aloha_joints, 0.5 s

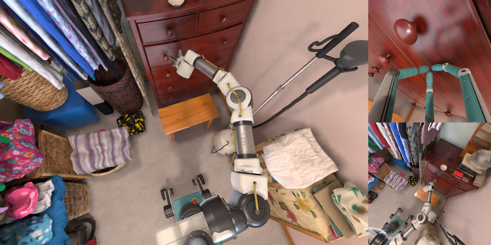R joints 112 25 -119 48 -112 34 -59, 1003 -266 814, 81 -15 -57, 8 -93 36, 7, tips 0 -9 200, 11 6 201, -8 4 200. Torso joints 178. Base. Camera 238 -25 1668, 34 -12 -93, -34 -94 0
[1.951, 0.441, -2.076, 0.836, -1.962, 0.586, -1.023, 0.04, 0.000, -0.009, 0.200, 0.011, 0.006, 0.201, -0.008, 0.004, 0.200, 0.178, 0.000, 0.000, 0.000]

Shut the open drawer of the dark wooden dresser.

[1.901, 0.403, -2.035, 0.707, -1.887, 0.541, -1.151, 0.03, 0.000, -0.008, 0.200, 0.008, 0.004, 0.200, -0.007, 0.004, 0.200, 0.178, 0.000, 0.000, 0.000]
